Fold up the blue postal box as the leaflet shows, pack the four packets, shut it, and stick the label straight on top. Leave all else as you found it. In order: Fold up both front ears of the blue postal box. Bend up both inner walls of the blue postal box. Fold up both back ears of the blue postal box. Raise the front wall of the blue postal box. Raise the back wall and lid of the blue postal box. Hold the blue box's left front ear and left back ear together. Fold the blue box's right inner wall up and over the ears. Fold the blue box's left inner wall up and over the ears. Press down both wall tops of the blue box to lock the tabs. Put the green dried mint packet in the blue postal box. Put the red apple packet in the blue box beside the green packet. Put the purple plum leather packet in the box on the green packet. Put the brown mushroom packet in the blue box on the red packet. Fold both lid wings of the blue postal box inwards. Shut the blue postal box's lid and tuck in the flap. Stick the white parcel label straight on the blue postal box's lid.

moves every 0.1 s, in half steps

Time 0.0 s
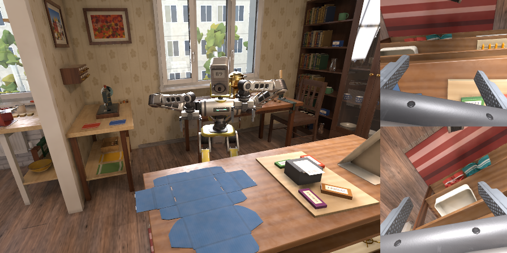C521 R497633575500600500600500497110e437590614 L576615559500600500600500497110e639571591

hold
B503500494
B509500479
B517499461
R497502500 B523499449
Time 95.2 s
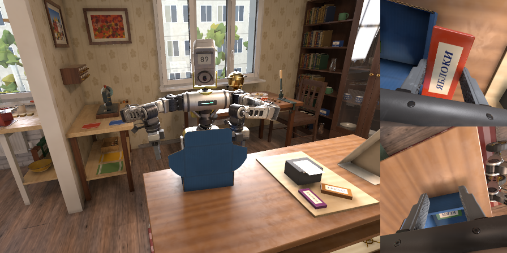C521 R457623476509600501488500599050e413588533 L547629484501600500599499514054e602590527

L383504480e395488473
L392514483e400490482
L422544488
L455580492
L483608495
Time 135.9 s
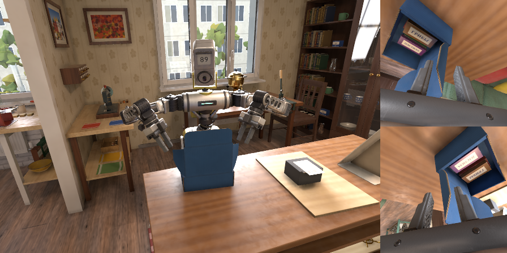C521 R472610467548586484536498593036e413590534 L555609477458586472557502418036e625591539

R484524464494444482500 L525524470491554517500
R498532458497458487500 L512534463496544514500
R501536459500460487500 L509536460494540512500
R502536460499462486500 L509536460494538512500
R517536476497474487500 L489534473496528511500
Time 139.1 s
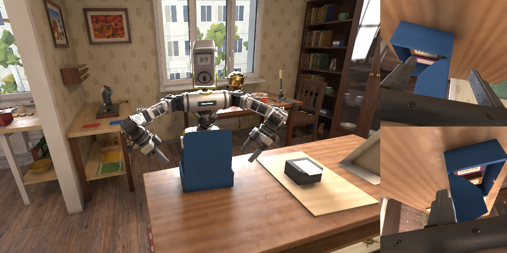C521 R471615449556583504489502599000e438586517 L557625471442581493513501401103e620601537

R558410457482504539500 L452534555501502476500
R570412476482504539500 L450532557501500476500
R582418491484504538500 L452534553501500479500
R593438506483504536500e560450501 L458540531502502486500
R600458513484504535500e553464506 L466548509e484512490
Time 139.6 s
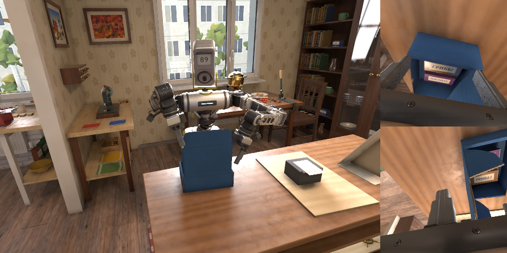C521 R491594444523597489490514598000e459568514 L544635484458591495512500401105e618602536

R605480524486504534500e555476505 L480548498
R605492527486504531500 L496542498
R566500519491502517500 L500526500
R523502507497500505500
hold
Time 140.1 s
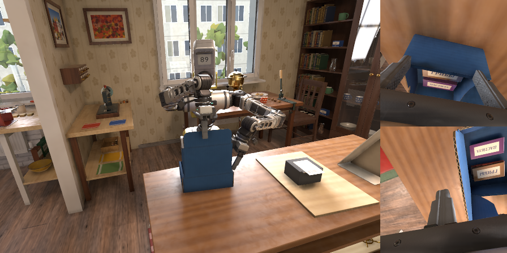C521 R510591449502598479489521597000e470564515 L542641484457590494512499401105e617604535

hold
hold
hold
R499502496
hold
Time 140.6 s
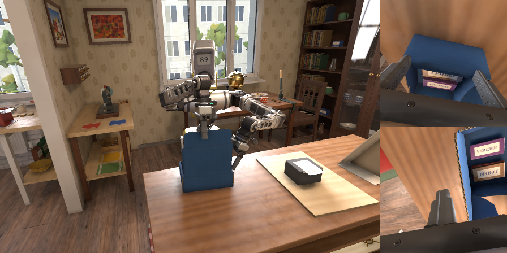C521 R510591449502598479489521597000e470564515 L542641484457590494512499401105e617605536

R499502496
hold
R500500497
hold
R500500526514500502500
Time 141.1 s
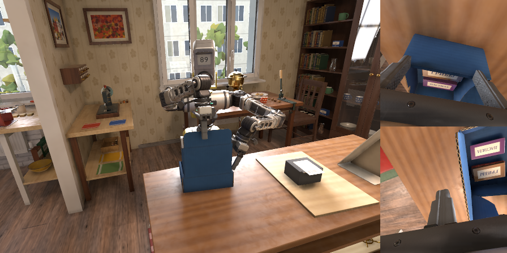C521 R510591449502598480488520597000e471564515 L542641484457590494512499401105e617605536

R495500575537498504500
R498502598537496504500e469498499
R503510592520498502500e437496501
R508518585e427490507
R514528589e431484513
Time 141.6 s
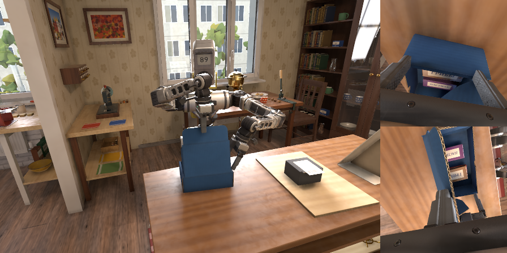C521 R511593472500600498487502599000e460563516 L542641484457590494512499401105e617605536

R517540593503500500500e440494511
R519552592e454510506
R520564586e464522500
R520574581e475526497
R520580574e483528495
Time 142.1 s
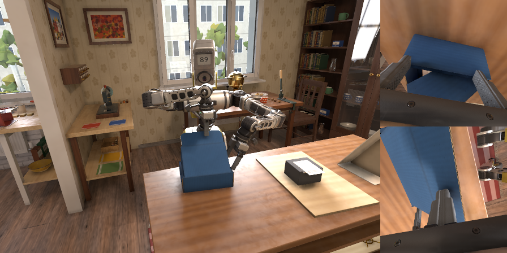C521 R516609496500600499487501599000e448565517 L542641484457590494512499401105e617604536

R514586563e489534493
R505592549e487540493
R501594537e488548491
R498592530e489550493
R497580525e493544495
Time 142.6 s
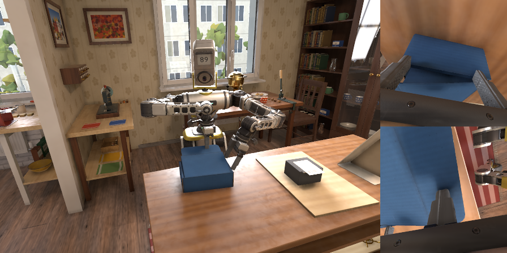C521 R517633508500600499487501599000e445576515 L542641484457590494512499401105e617604536

R496568521
R498558517
R497550510
R500540497
R500536490
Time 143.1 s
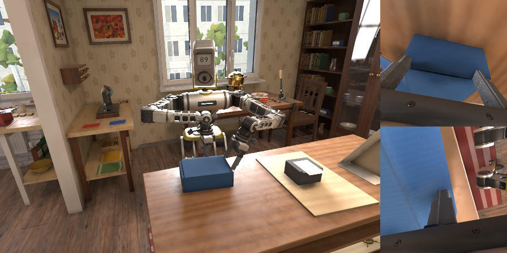C521 R517645510500600499487502599000e444584514 L542641484457590494512499401105e617605536

R502530486
R502510486
R499468496
R499426493502500499540
R503396472500500500540
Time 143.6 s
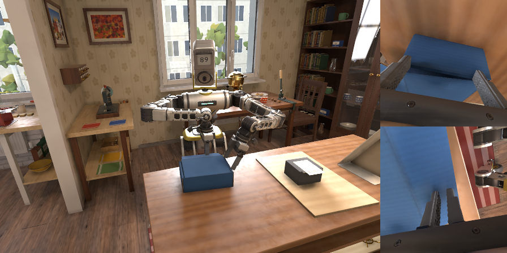C521 R517640508500600500487500599012e445582514 L542641484457590494512499401105e617605536

R507394454506500501540e517446502
R509422453521500504540
R506454462531500504540
R502482480521498501526
R499494493
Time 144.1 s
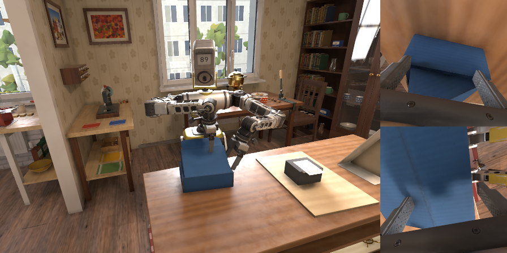C521 R518623499498599515487484598106e451575514 L542641484457590494512499401105e617604536

R499500498500500500500
hold
hold
R503504485510500503500
R503506475515500503500
R504510479506500501500
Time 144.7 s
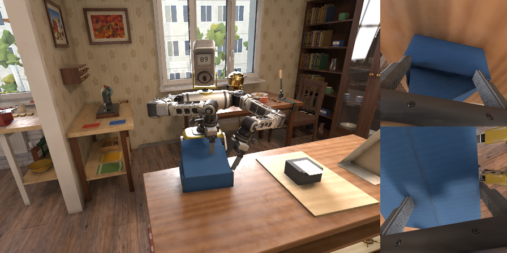C521 R518623496497598522487478597107e454576513 L542641484457590494512499401105e617604536

R501510489492500499500
R500516490478502497500
R502518486466502496500
R501516482468500495500
R503510478473500495500
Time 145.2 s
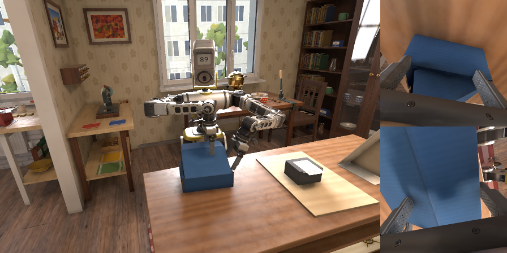C521 R519626494500600500487500599107e450576514 L542641484457590494512499401105e617604536

R502508470478500497500
R504506469480500498500
R503506478486500498500
hold
R501502492
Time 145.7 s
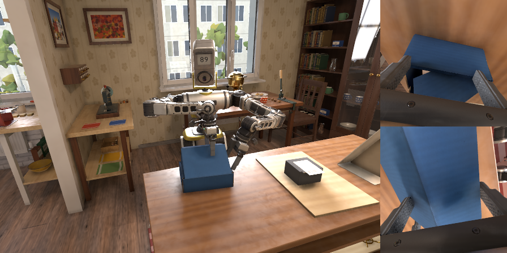C521 R519627490501599490486510599107e449576514 L542641484457590494512499401105e617604536

hold
hold
R504504476497500500497e507494499
R506506459496498498491
R507512457
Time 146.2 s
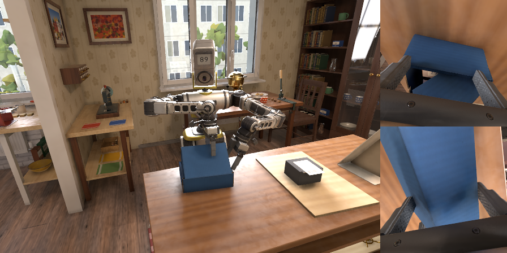C521 R520626485502599487486513598099e450574514 L542641484457590494512499401105e617604535

R507524464501498502492
R507528469501500502500
R504534479
R501528489
R501516494
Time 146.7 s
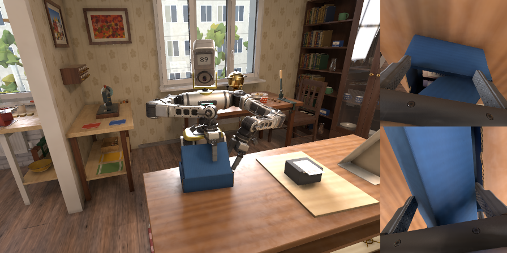C521 R521630480502599486486515598093e452577513 L542641484457590494512499401105e617604536

hold
hold
hold
R502512499514500502500
R502518499525502503500
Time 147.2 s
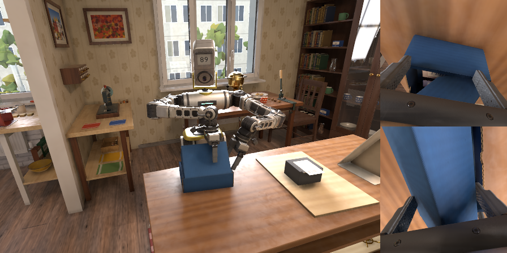C521 R521631479501600491486509599094e453578513 L542641484457590494512499401105e617604536

R501524502524500504500
R501526507517500502500
R499528511508500501500 L500518503502500499500
R497526515503500500500
R497526515498500501500
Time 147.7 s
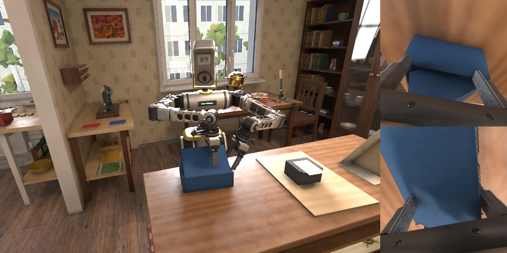C521 R521635481501600497487503599093e455580512 L542641484457590494512499401105e617605536

R496524518496500501517
R495514532503500500500
R493504543511500501500e491496502
R494506535511500501500
R497514525
